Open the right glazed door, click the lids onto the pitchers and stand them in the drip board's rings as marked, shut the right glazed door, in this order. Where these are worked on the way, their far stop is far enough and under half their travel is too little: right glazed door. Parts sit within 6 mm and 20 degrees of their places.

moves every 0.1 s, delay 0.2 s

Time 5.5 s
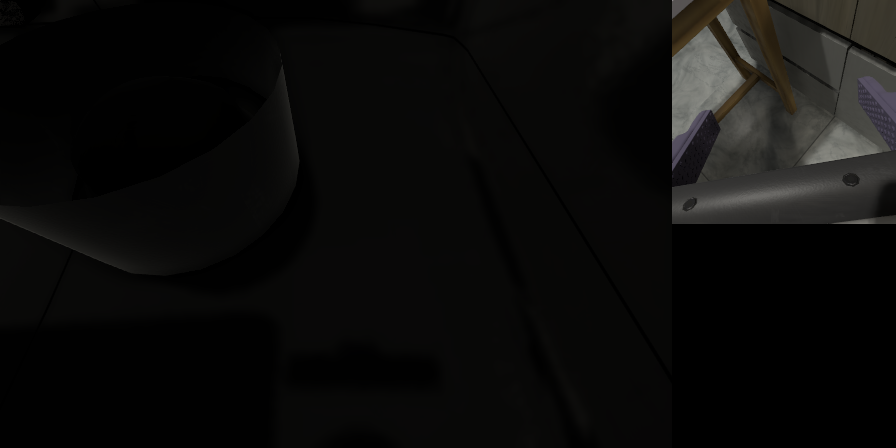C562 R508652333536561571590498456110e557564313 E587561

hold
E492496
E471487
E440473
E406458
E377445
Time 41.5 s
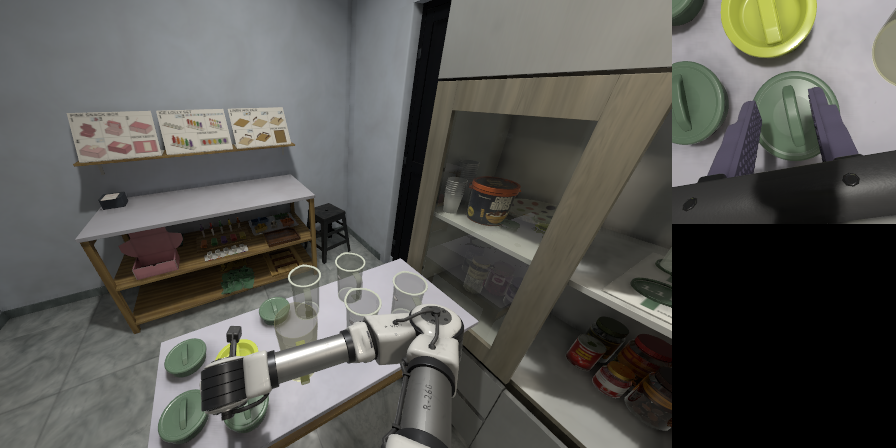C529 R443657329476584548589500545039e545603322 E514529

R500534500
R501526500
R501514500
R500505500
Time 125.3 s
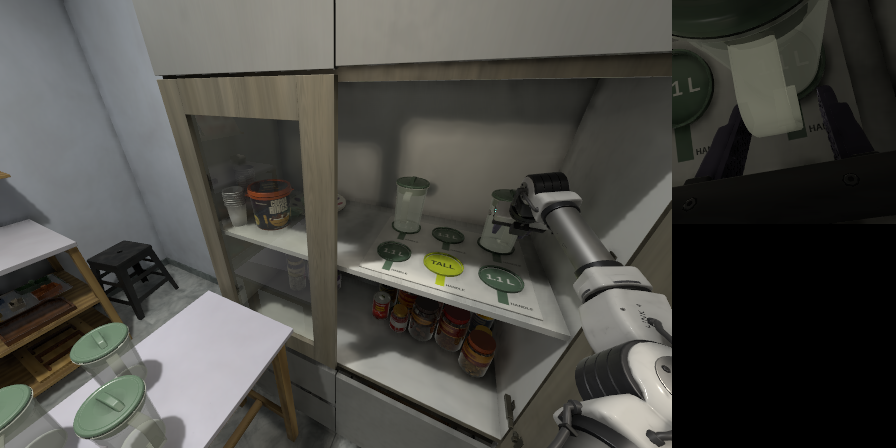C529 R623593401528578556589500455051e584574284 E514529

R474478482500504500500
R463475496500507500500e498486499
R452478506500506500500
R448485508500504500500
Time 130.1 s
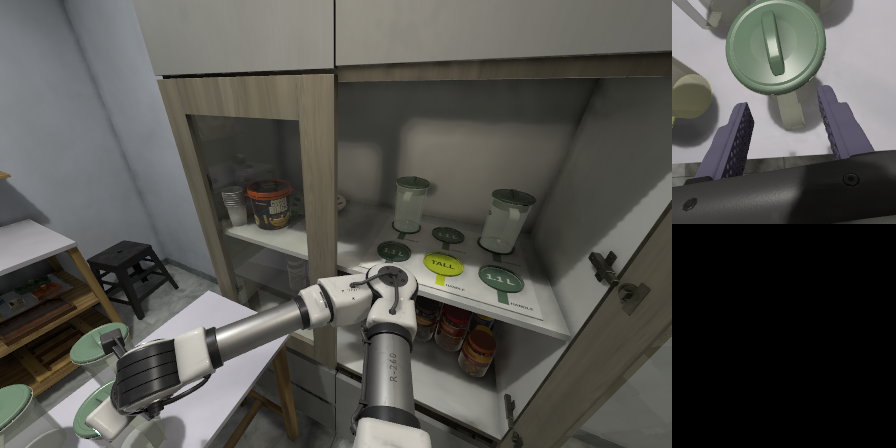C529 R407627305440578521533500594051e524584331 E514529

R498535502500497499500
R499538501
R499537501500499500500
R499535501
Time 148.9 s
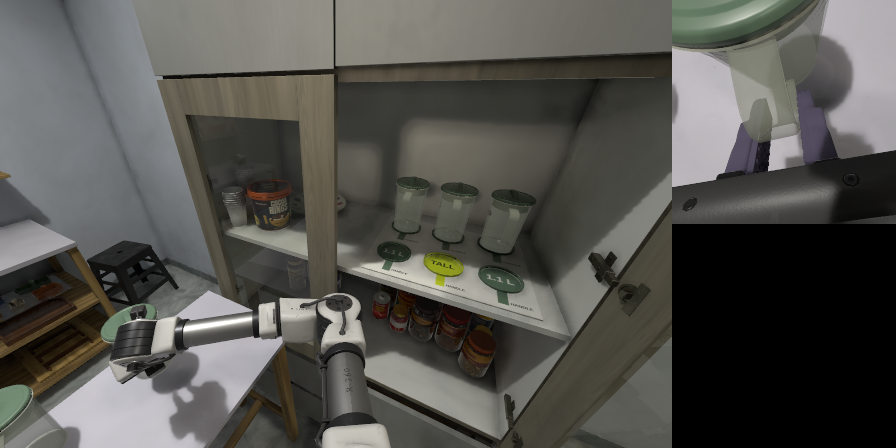C529 R396647340459583538569500573022e509602331 E514529

R551480508500509500500
R551480507500509500500
R551479506500510499500
R551478505500510499500
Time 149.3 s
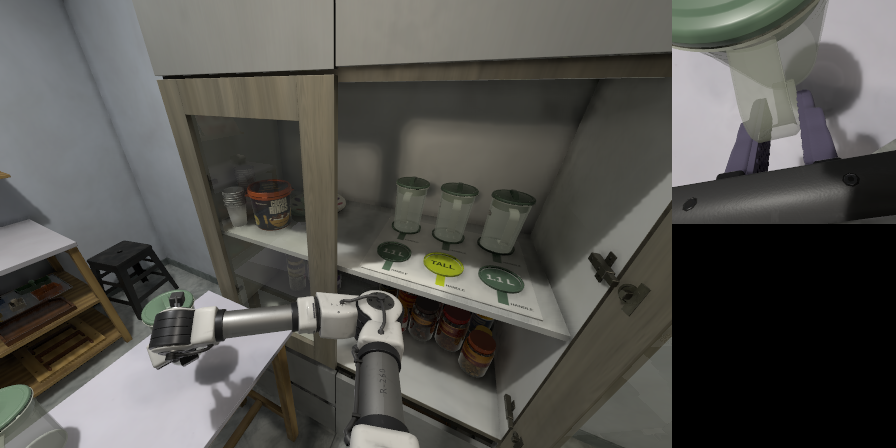C529 R414640343463583543576501565022e527599329 E514529

R551478504500509500500
R551478504500509500500
R552479503501509500500
R552480503501508500500
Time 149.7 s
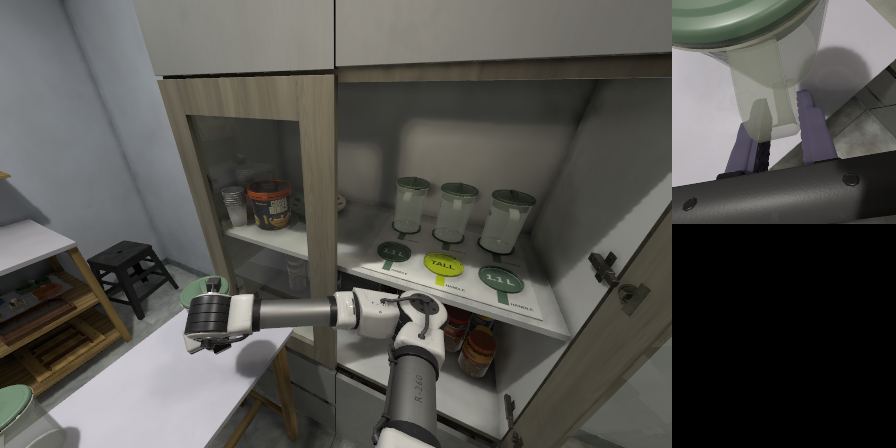C529 R436631345470583547584500554022e545595323 E514529

R552481503500508500500
R551481503500508500500
R549482503500508500500
R541485502500507500500
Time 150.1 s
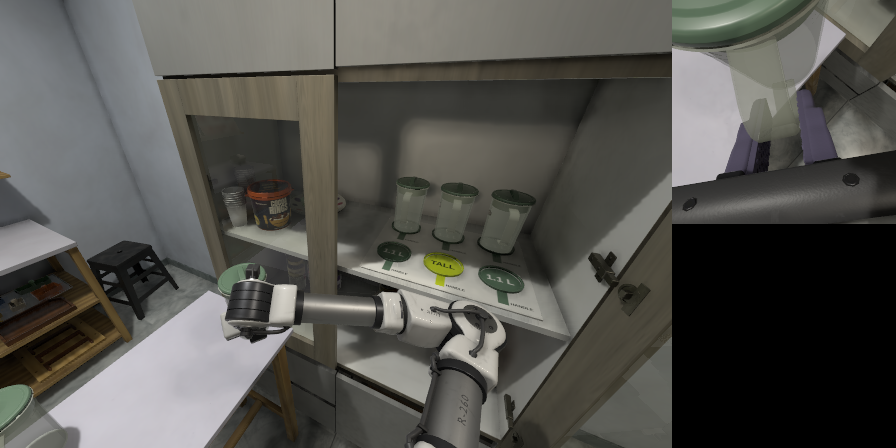C529 R457623346476583551590500543022e562592312 E514529

R530489502500505500500
R516494501
hold
R500499500
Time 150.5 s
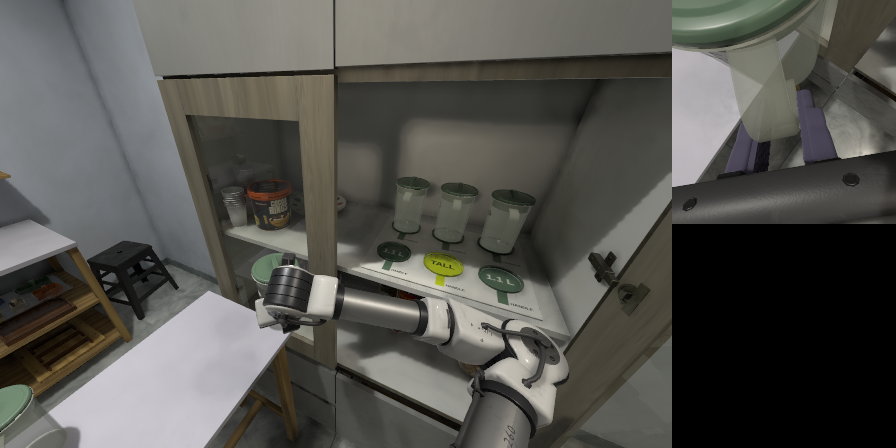C529 R473617347480583552594501535022e571591304 E514529

hold
B499500500
R500499500501500500500 B492499500
B478497500
B462496500
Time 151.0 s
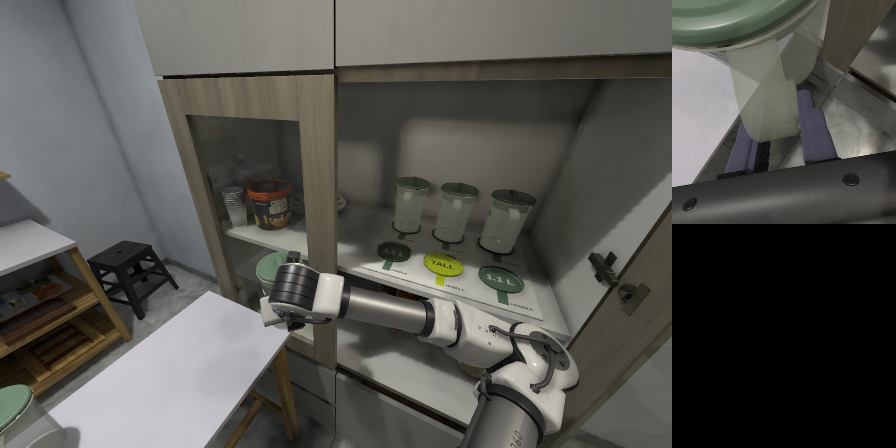C529 R473617347480583552594500535022e571591303 E514529

B450494499
B443493499
R500500500 B441493499
B445494499
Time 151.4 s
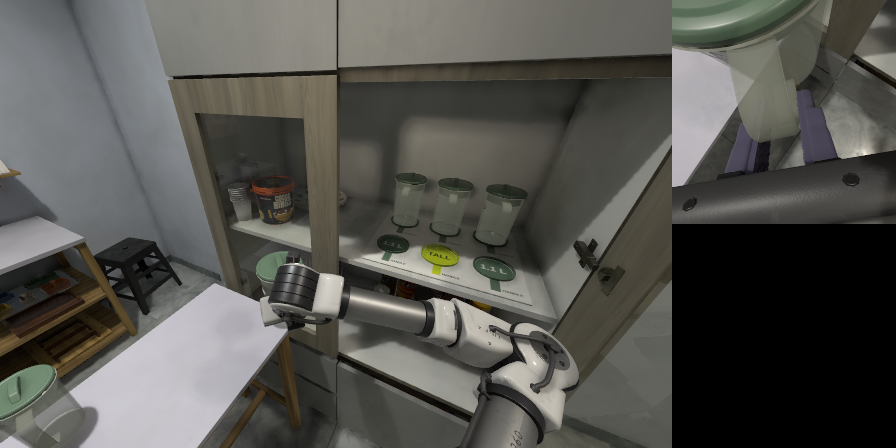C529 R473617347480583553594500535022e571591301 E514529

B453495499
B466496500
B481498500
hold
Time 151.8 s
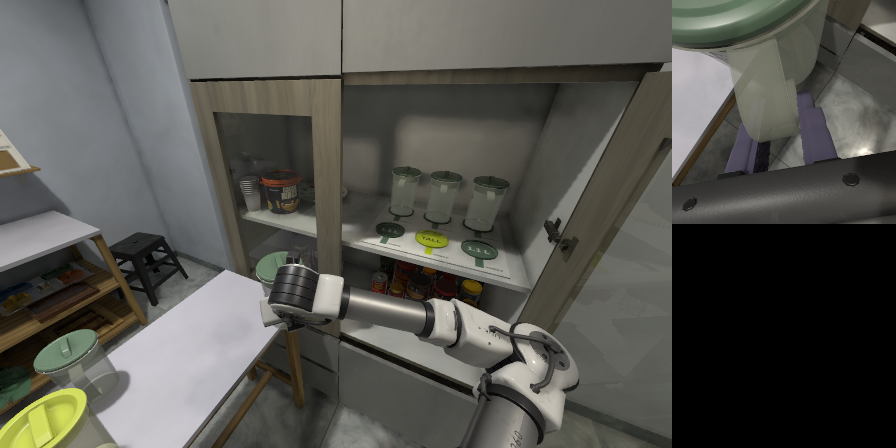C529 R473617347480582553594500535022e571591303 E514529

hold
hold
hold
hold
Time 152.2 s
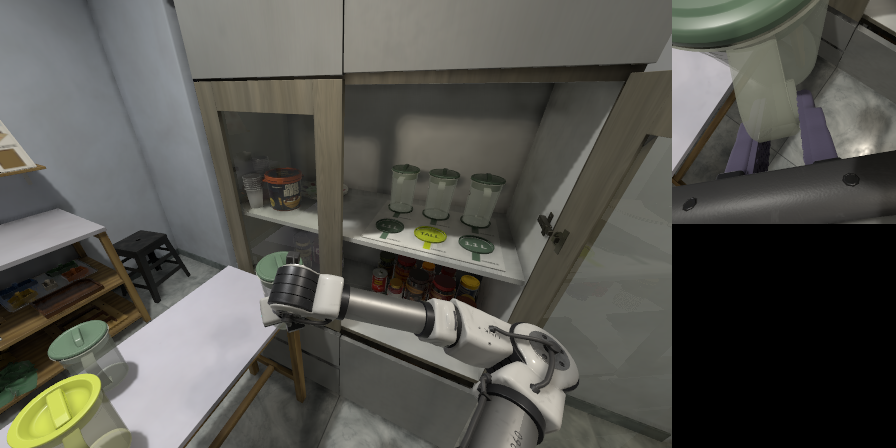C529 R473617347480583553594500535022e571591304 E514529

hold
hold
R512491506500503500500
R525481513500507500500
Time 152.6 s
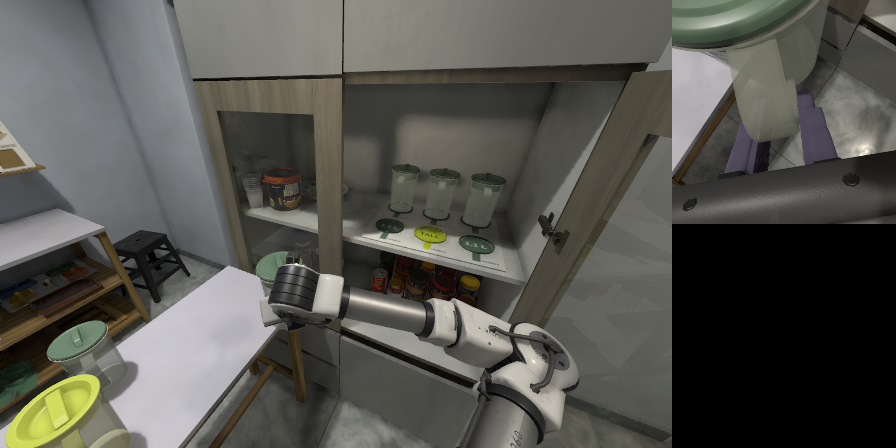C529 R473617347480583553594500535022e571591304 E514529

R535473520500509500500
R538470525501509500500
R539470529501508500500
R540472531500508500500
